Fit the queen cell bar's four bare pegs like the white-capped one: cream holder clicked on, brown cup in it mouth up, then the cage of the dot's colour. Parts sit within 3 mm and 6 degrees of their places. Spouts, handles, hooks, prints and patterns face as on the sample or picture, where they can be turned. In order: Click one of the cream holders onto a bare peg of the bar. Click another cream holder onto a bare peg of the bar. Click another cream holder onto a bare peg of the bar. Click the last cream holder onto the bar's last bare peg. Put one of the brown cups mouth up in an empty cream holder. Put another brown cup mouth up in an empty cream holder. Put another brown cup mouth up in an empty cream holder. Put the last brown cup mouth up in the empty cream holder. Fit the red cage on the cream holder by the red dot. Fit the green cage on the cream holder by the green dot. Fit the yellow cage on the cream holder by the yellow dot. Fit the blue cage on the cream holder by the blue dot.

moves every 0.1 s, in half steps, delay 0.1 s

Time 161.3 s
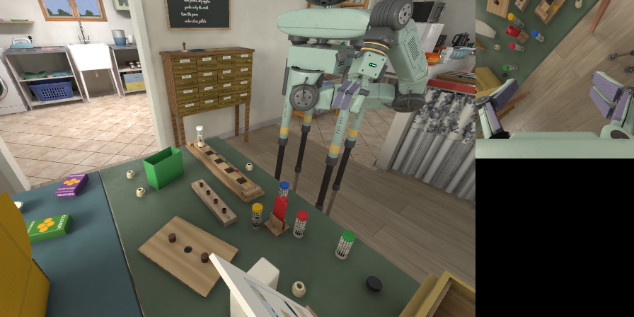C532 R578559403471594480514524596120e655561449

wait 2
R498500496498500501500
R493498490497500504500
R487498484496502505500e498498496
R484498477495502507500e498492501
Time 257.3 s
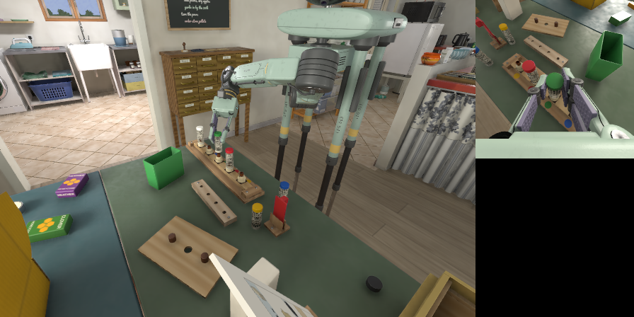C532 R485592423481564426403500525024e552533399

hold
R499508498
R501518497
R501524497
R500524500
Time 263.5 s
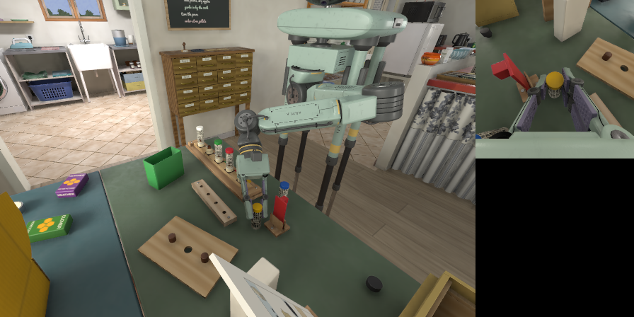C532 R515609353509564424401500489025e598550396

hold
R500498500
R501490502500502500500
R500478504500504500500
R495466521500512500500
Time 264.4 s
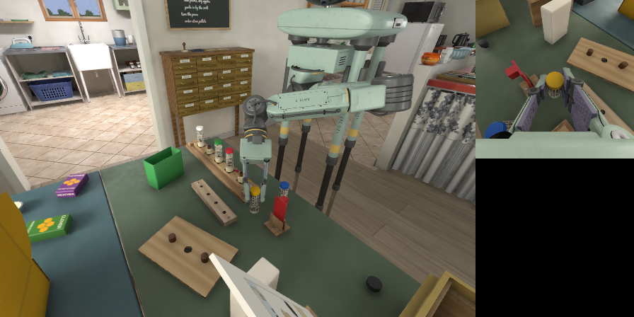C532 R513600362492564424401500511024e607545401

R491482539500540500500
R490482537500540500500
R490484537500540500500
R491486534501540502500e553502538
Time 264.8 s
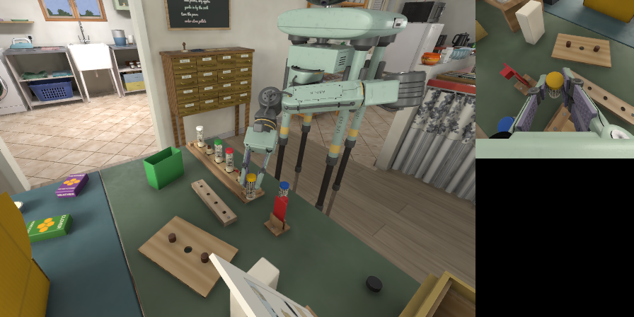C532 R511596370470564429408500539024e619545407

R492488533501538502500
R492486533500540500500
R491488536500540500500
R491486536500538500500
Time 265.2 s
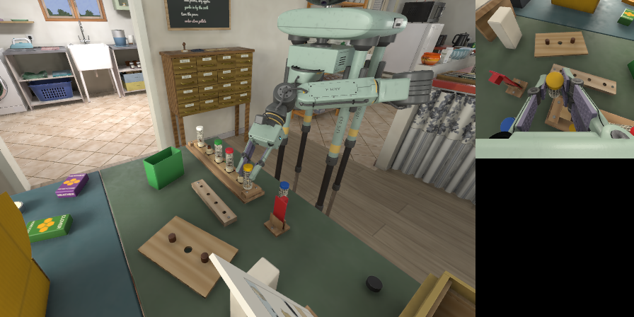C532 R509593376454564439420500560024e627545413

R492488538500538500500
R491488539502540499500
R492490540503540501500
R490492546501540502500e524498528
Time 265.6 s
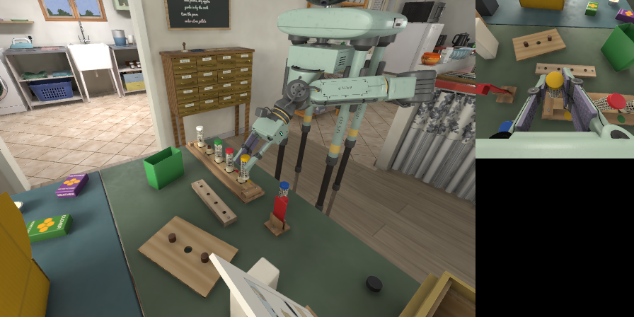C532 R507591384439564454441500580024e634546420

R489496548500536500500e519500519
R492506538500526500500e507506510
R496512522500514500500
R498512510500506500500
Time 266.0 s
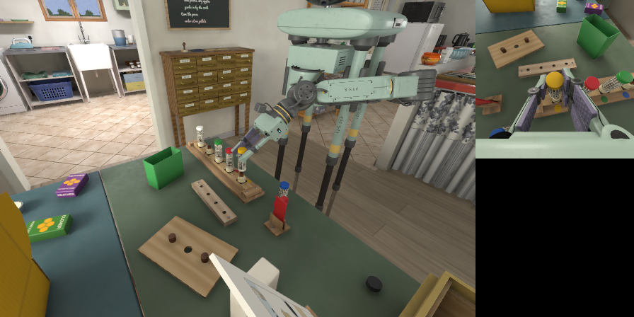C532 R506591393430564469460500592024e638547424

hold
hold
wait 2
R502508499
R503516501
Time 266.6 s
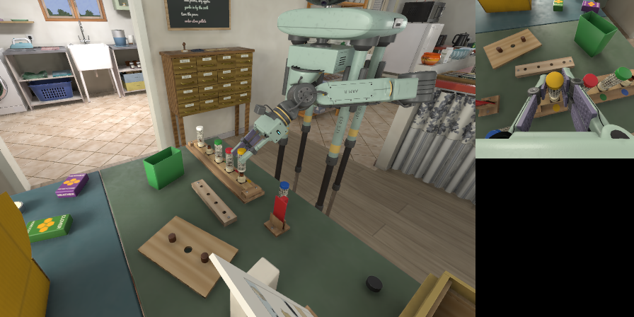C532 R505592394429564470461500592024e638548424

R501524502
R501526502
R500522500
R500520500
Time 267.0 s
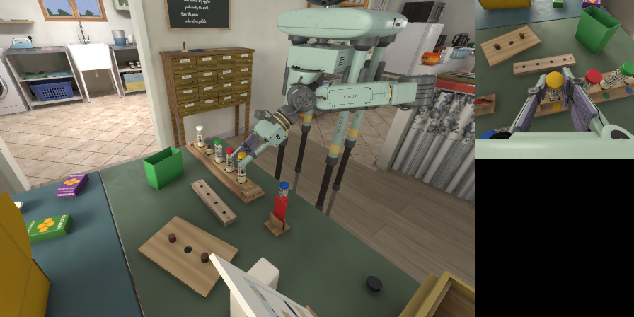C532 R506596394429564470461500592024e639551424

R500520500
R500524500
R500520500
R500514500
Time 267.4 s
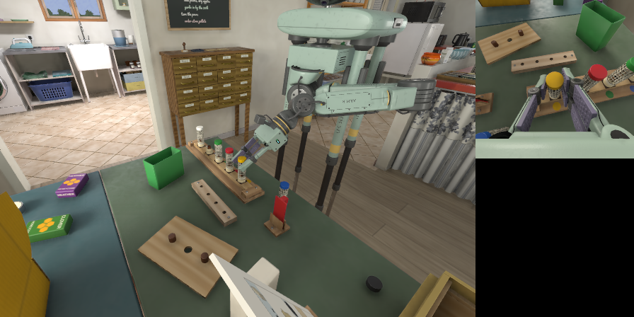C532 R506599394429563470461500592025e639553423

R500508500
R500504500
R500502500
hold
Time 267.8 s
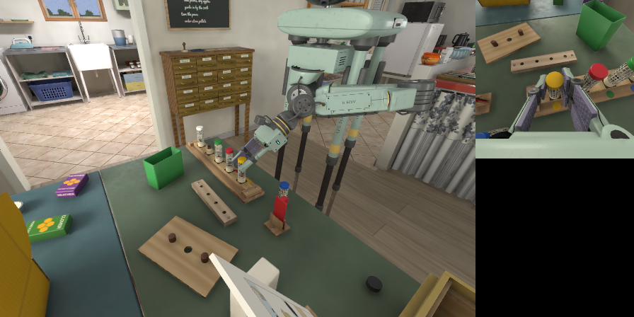C532 R506599394429564470461500592024e639554423

hold
R500502500502500499510
hold
hold
hold
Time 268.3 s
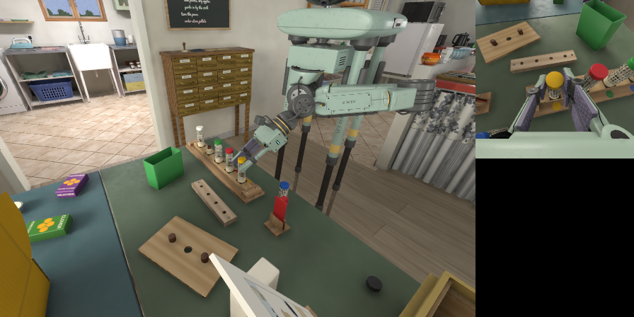C532 R506600394429564470461499592029e639553423

hold
hold
R500494500500500500507
R500486500
R500470500
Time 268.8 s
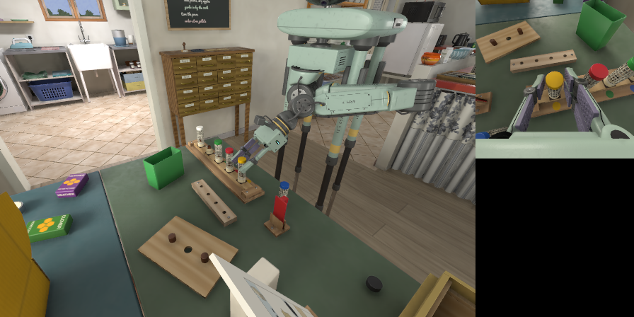C532 R506599394429564470461499592035e639553423

R502452499
R514440493500496500500e507460526
R535438480500492500500
R557456466500484500500
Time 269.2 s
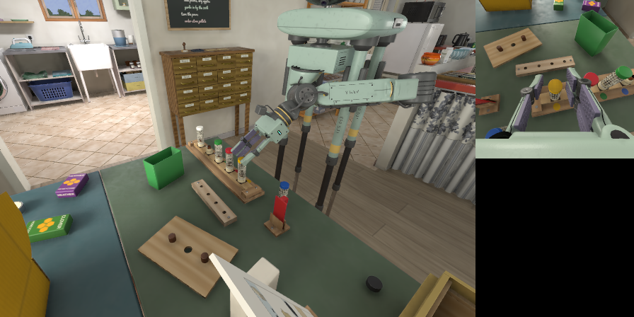C532 R508589393430564469459500591042e641545428

R576490454500476500500
R583518451500472500500
R586528449500470500500
R577530453500472500500
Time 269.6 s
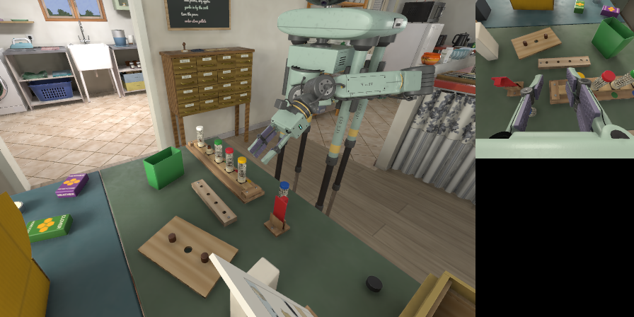C532 R521586385435564459446500584042e647547438

R564530463500480500500
R543528474500488500500e513512525
R524526485499494498500
R509518495
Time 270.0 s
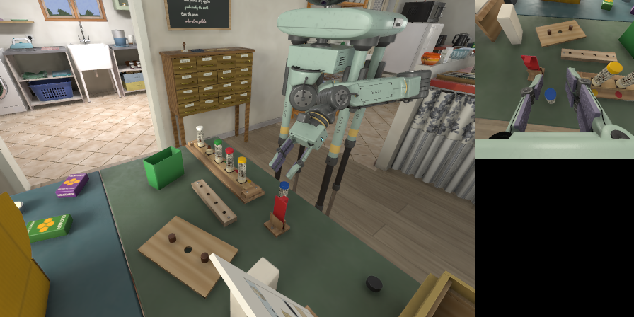C532 R535593377442564450434499575042e652551446

hold
hold
R500500500
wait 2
R502512499
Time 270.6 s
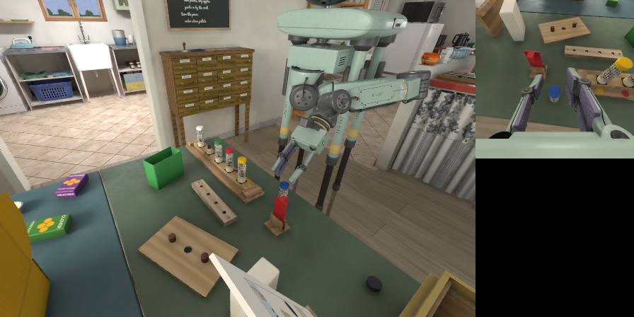C532 R536595376443564449434500575042e653552447

R502526499
R500540500
R500548500
R500548500
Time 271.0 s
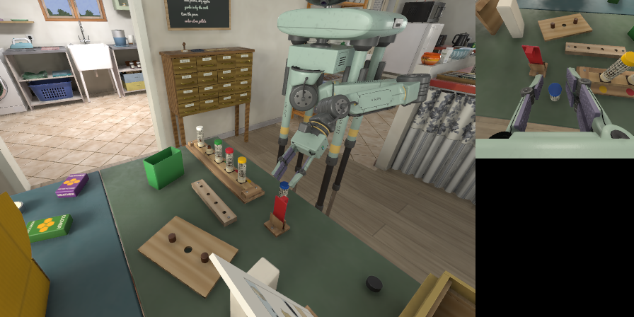C532 R536600376443564449434500575042e653555446

R500540500
R500528500
R500518500
Re499500498
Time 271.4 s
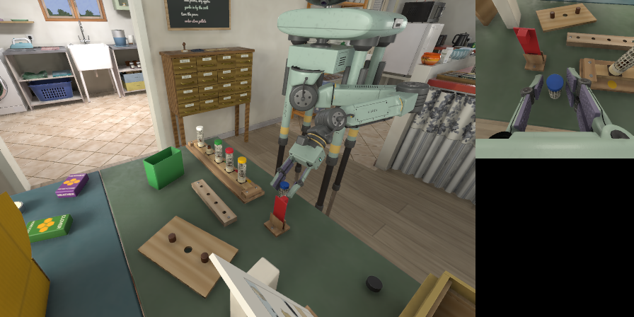C532 R536608376443564449434500575042e653562445

hold
hold
R500500500500498500478
hold
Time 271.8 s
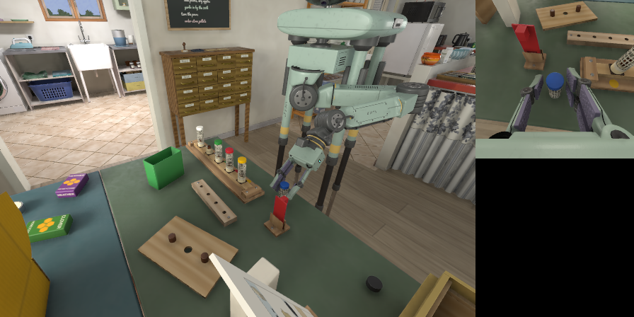C532 R536609376443564449434500575042e653562445

R500500500500500500500
hold
hold
hold
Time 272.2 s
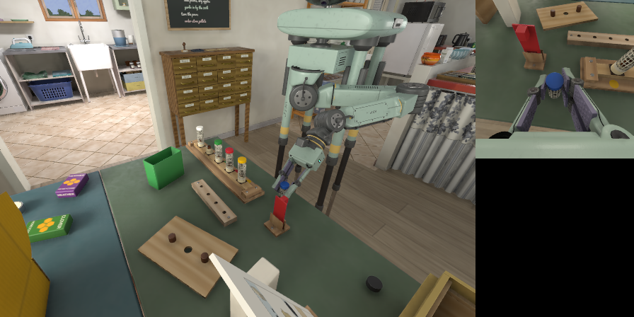C532 R536609376443564449433500575025e653562444

hold
R500500500500500500494
R500498500
R500490500
R498478501
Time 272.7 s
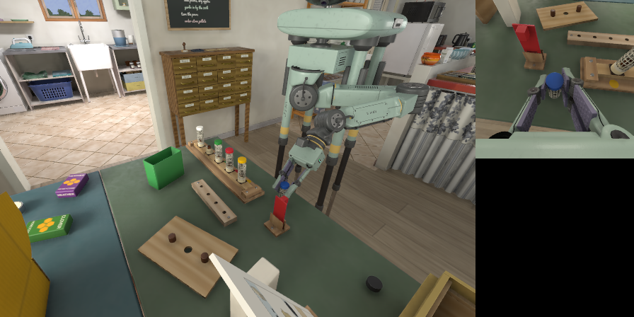C532 R536609376443564449433500575025e653562445

R496460502
R489440501e492452497
R476424501e481442485
R456416502500498500500e472440467
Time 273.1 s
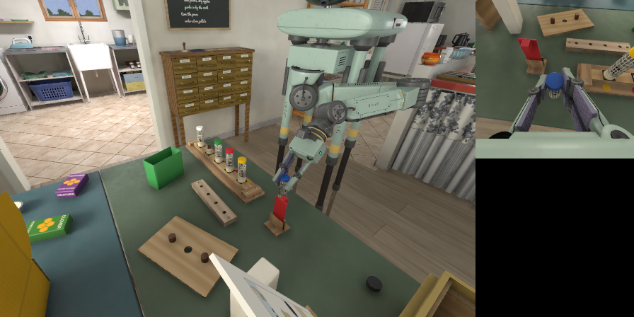C532 R535599376443565449433500574025e651552444

R434422507500496500500e456440446
R418436511500494500500e444442430
R406456519498492501500e428452418
R401470526499492503500e419480404
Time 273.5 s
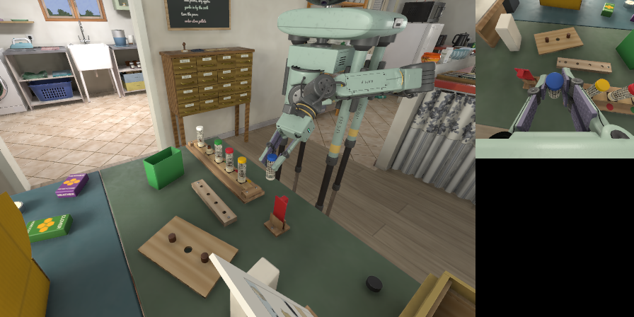C532 R520584378445565447431500572025e640540430

R399482536499490503500e403490399
R403490543498488501500e391500398
R409492556498486501500e380508402
R416492564500486500500e372498417
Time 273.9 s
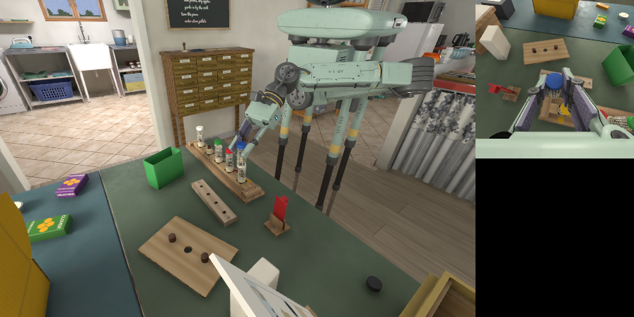C532 R502581384449564443426500567025e624539414

R422492576500486500500e361492430
R430492583500486500500e354494444
R441492591500488500500e351504455
R451494597500488500500e352490475
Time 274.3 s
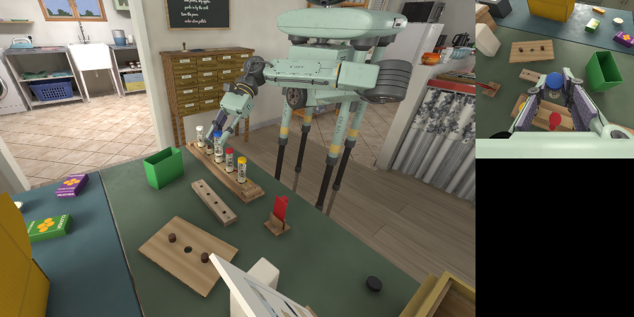C532 R486579399454564438420500560025e596539399

R462500601500488500500
R472506602500490500500
R479520599500492500500
R486534591502494499500
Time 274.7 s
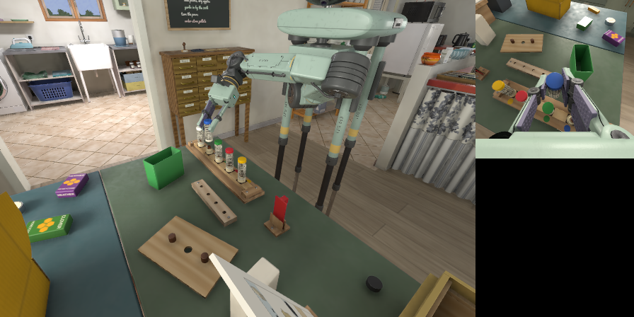C532 R477579421460564435415500553025e566533397

R492548572
R497552547
R498546523
R498532510
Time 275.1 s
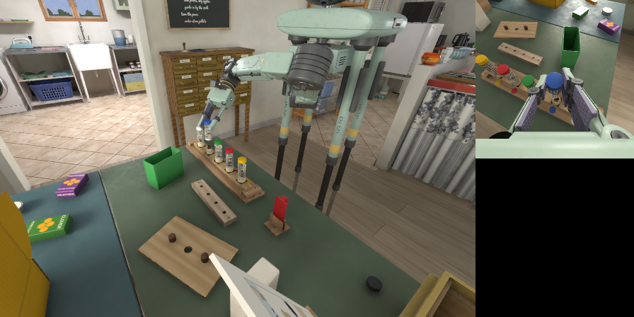C532 R475587436462564433413500550025e547531401

R499514503
R500504500
hold
hold
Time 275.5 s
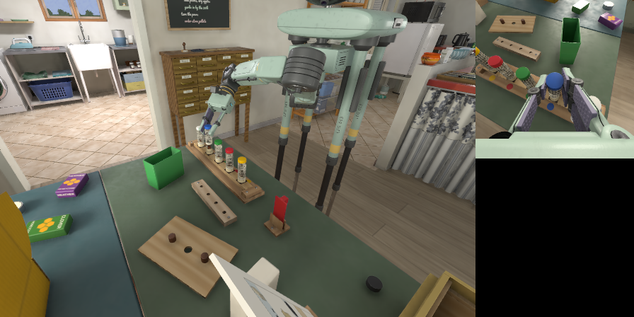C532 R475592437462565434414500550025e544533401

R500500500
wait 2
R500508500
R500518500
R500524500
R500526500
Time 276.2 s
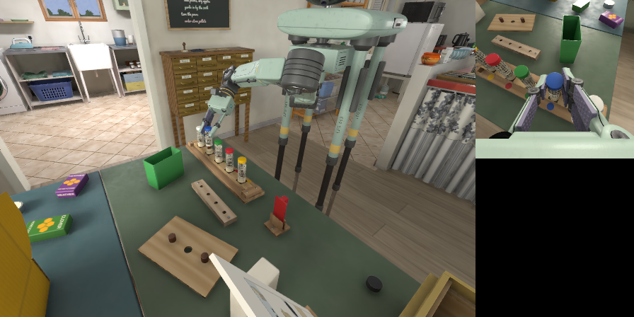C532 R475594437462565434414500550025e543533401

R500522500
R500520500
R500520500
R500524500
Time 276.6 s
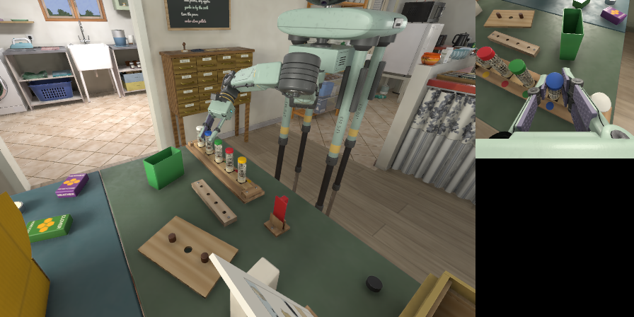C532 R475598437461564434414500550024e542535401

R500520500
R500514500
R500508500
R499504498
R500502500
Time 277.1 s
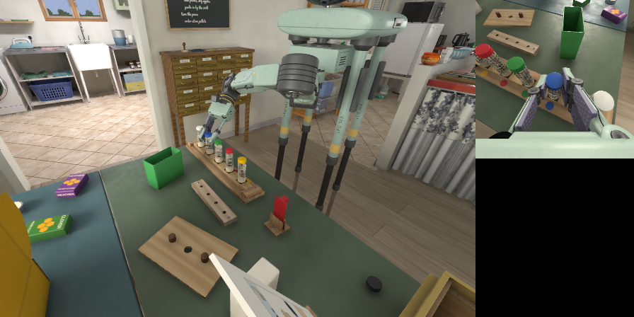C532 R475599437461564433413500550025e540536401

R500502500
hold
hold
R500502500500500500510
hold
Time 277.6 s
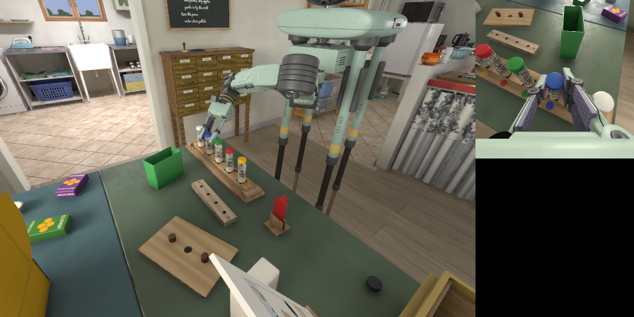C532 R475599437461564434414500550025e541536401

hold
hold
R500494500500500500510
R500484500
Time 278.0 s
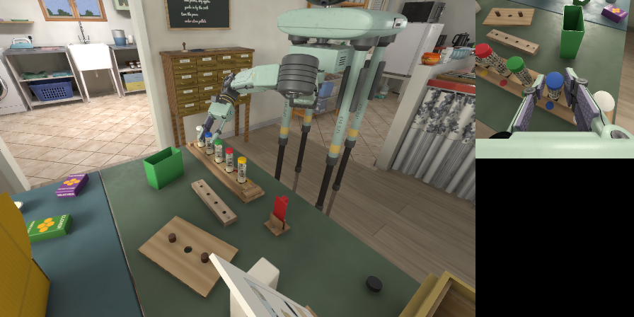C532 R475600437461564434414500550036e541536401

R502466504
R505446506
R514432522
R525426544
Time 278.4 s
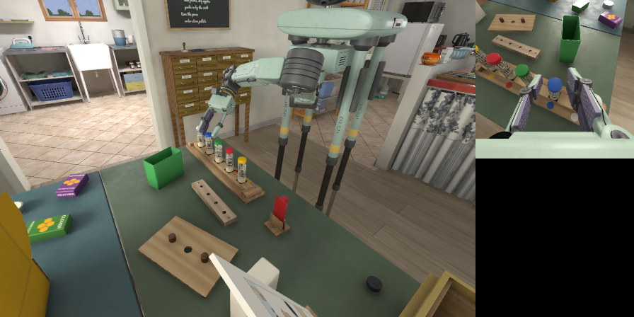C532 R476591438461564434414500550045e543533402

R531432556
R531442556
R526458545
R517480529
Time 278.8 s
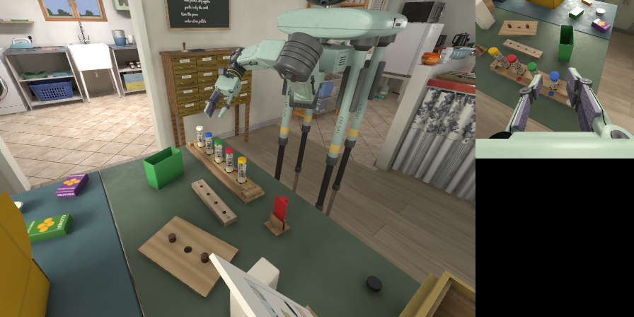C532 R482578449461564434414500551045e541526406

R510494515
hold
hold
hold
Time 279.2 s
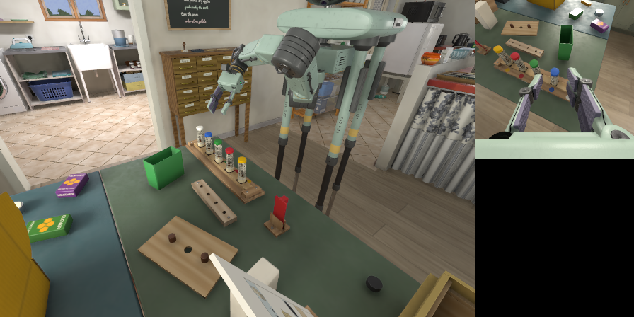C532 R484576452461564434414500550045e539524409

hold
hold
hold
hold
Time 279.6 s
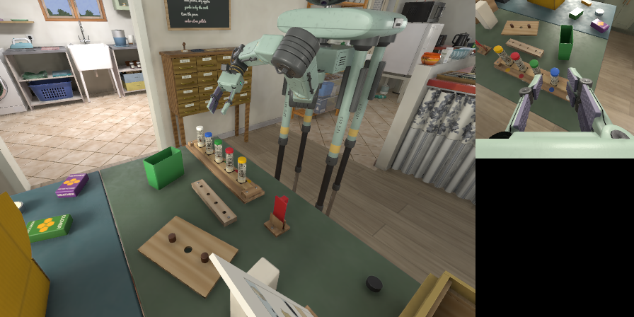C532 R484576452461564434414500550045e539524409

hold
hold
hold
hold
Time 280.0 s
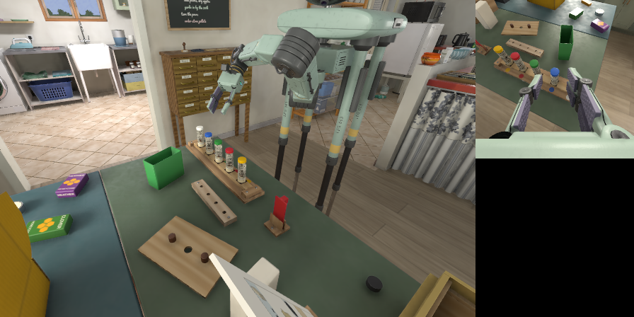C532 R484576452461564434414500550045e539524409

done
